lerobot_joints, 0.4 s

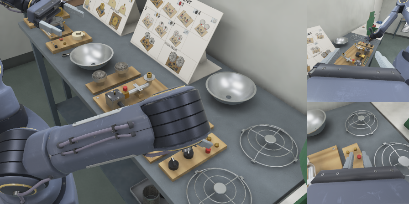R joints 31 51 36 120 41 -61 121, 542 -247 55, 71 -25 -66, -33 -94 0, 26. L joints 33 1 -9 123 59 78 42, 367 236 296, 48 -84 -26, -87 -48 -7, 110. Torso joints 569. Base. Camera 39 -691 765, 44 62 -65, 81 -58 -1
{"right_j1.pos": 31.5, "right_j2.pos": 51.3, "right_j3.pos": 36.2, "right_j4.pos": 119.8, "right_j5.pos": 41.0, "right_j6.pos": -61.0, "right_j7.pos": 121.3, "right_grip.pos": 23, "left_j1.pos": 32.9, "left_j2.pos": 0.5, "left_j3.pos": -8.7, "left_j4.pos": 122.8, "left_j5.pos": 59.5, "left_j6.pos": 78.2, "left_j7.pos": 42.2, "left_grip.pos": 100, "t1.pos": 569.0, "forward.pos": 0.0, "left.pos": 0.0, "turn_left.pos": 0.0}

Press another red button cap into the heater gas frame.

{"right_j1.pos": 31.7, "right_j2.pos": 54.2, "right_j3.pos": 34.9, "right_j4.pos": 118.1, "right_j5.pos": 38.6, "right_j6.pos": -61.5, "right_j7.pos": 122.3, "right_grip.pos": 23, "left_j1.pos": 32.9, "left_j2.pos": 0.5, "left_j3.pos": -8.7, "left_j4.pos": 122.8, "left_j5.pos": 59.5, "left_j6.pos": 78.2, "left_j7.pos": 42.2, "left_grip.pos": 100, "t1.pos": 569.0, "forward.pos": 0.1, "left.pos": -0.1, "turn_left.pos": 0.0}
